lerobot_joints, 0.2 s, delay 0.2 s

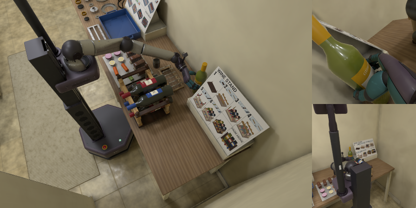R joints -10 114 -92 38 -157 -49 -2, 736 -326 115, 70 -63 -34, -67 -74 0, 70, tips 15 5 124, 21 92 126, 4 89 125, -12 91 122, -27 82 111. Torso joints 873. Base. Camera 133 -928 1255, 20 44 -87, 90 -44 -2
{"j1.pos": -10.3, "j2.pos": 114.4, "j3.pos": -91.6, "j4.pos": 37.9, "j5.pos": -157.5, "j6.pos": -48.5, "j7.pos": -2.0, "grip.pos": 73, "thumb_x.pos": 15.0, "thumb_y.pos": 4.9, "thumb_z.pos": 124.3, "index_x.pos": 20.8, "index_y.pos": 91.7, "index_z.pos": 125.8, "middle_x.pos": 4.3, "middle_y.pos": 89.0, "middle_z.pos": 125.4, "ring_x.pos": -12.1, "ring_y.pos": 91.4, "ring_z.pos": 122.0, "little_x.pos": -26.6, "little_y.pos": 82.4, "little_z.pos": 111.0, "t1.pos": 872.6, "forward.pos": 0.0, "left.pos": 0.0, "turn_left.pos": 0.0}

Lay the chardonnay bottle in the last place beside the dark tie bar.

{"j1.pos": -10.3, "j2.pos": 114.4, "j3.pos": -91.6, "j4.pos": 38.0, "j5.pos": -157.5, "j6.pos": -48.5, "j7.pos": -2.0, "grip.pos": 72, "thumb_x.pos": 15.0, "thumb_y.pos": 3.4, "thumb_z.pos": 124.3, "index_x.pos": 20.7, "index_y.pos": 86.3, "index_z.pos": 125.8, "middle_x.pos": 4.3, "middle_y.pos": 89.6, "middle_z.pos": 125.4, "ring_x.pos": -12.1, "ring_y.pos": 84.2, "ring_z.pos": 122.0, "little_x.pos": -27.6, "little_y.pos": 90.4, "little_z.pos": 109.0, "t1.pos": 872.6, "forward.pos": 0.0, "left.pos": -0.1, "turn_left.pos": 0.0}
